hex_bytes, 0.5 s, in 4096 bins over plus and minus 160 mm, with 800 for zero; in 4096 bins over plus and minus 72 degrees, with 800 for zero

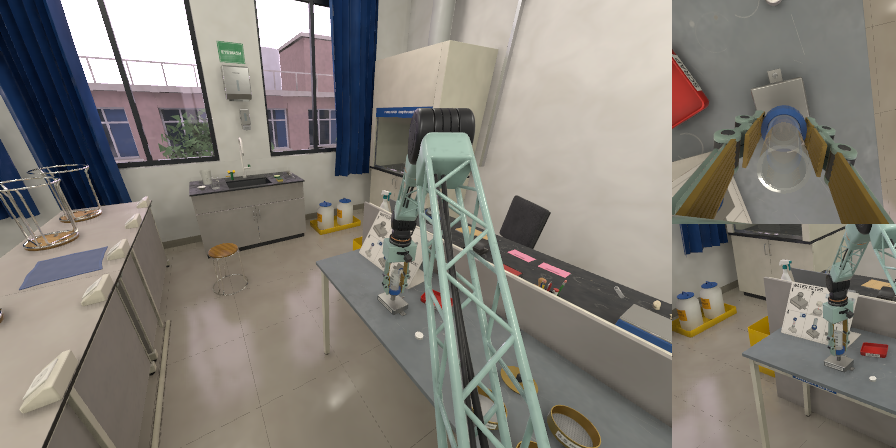R 267 730 899, 0 100 0, -99 0 -13, 57. Camera 829, 0 41 91, 100 0 0

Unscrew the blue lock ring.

8017FD7FD7FD803308C21
